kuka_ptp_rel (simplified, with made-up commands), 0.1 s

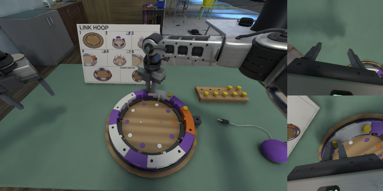R joints 92 11 -99 74 -86 82 96, 496 -20 57, 0 0 -100, -55 -83 0, 17. L joints 127 83 -122 113 -84 93 73, 360 391 130, 0 0 -100, 69 -72 0, 83. Torso joints 344. Base. Head 2 47. Camera 119 2 417, 68 2 -73, 3 -100 0

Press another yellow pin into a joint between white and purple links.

R: GRIP(0.3)
